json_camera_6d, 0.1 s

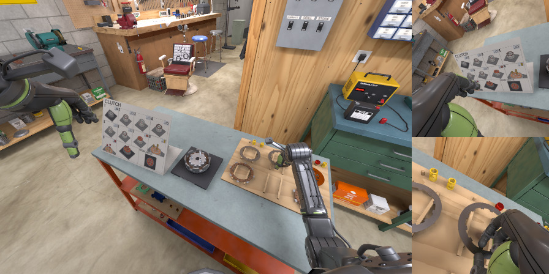R 344 136 747, -13 72 68, 59 -49 64, 4, tips 17 32 108, 18 57 109, 7 45 62, -10 42 56, -22 42 51. L -277 -8 351, 0 74 67, 22 65 -72, 96, tips 15 12 123, 21 -106 124, 4 -106 125, -13 -107 122, -28 -104 102. Base. Camera 657, 0 -74 -67
{"right": {"position": [0.344, 0.136, 0.747], "rotation": [-0.795, -0.486, 0.363, 0.591, -0.490, 0.640], "gripper": 0.004, "thumb": [0.017, 0.032, 0.108], "index": [0.018, 0.057, 0.109], "middle": [0.007, 0.045, 0.062], "ring": [-0.010, 0.042, 0.056], "little": [-0.022, 0.042, 0.051]}, "left": {"position": [-0.277, -0.008, 0.351], "rotation": [0.975, -0.153, 0.162, 0.223, 0.654, -0.723], "gripper": 0.096, "thumb": [0.015, 0.012, 0.123], "index": [0.021, -0.106, 0.124], "middle": [0.004, -0.106, 0.125], "ring": [-0.013, -0.107, 0.122], "little": [-0.028, -0.104, 0.102]}, "base": [0.000, 0.000, 0.000]}

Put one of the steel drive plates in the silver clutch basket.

{"right": {"position": [0.344, 0.130, 0.741], "rotation": [-0.795, -0.486, 0.363, 0.592, -0.491, 0.640], "gripper": 0.000, "thumb": [0.018, 0.039, 0.103], "index": [0.021, 0.046, 0.103], "middle": [0.007, 0.045, 0.063], "ring": [-0.011, 0.042, 0.056], "little": [-0.021, 0.042, 0.051]}, "left": {"position": [-0.277, -0.008, 0.351], "rotation": [0.975, -0.154, 0.162, 0.223, 0.654, -0.723], "gripper": 0.096, "thumb": [0.015, 0.012, 0.123], "index": [0.021, -0.106, 0.124], "middle": [0.004, -0.106, 0.125], "ring": [-0.013, -0.107, 0.122], "little": [-0.028, -0.104, 0.102]}, "base": [0.000, 0.000, 0.000]}
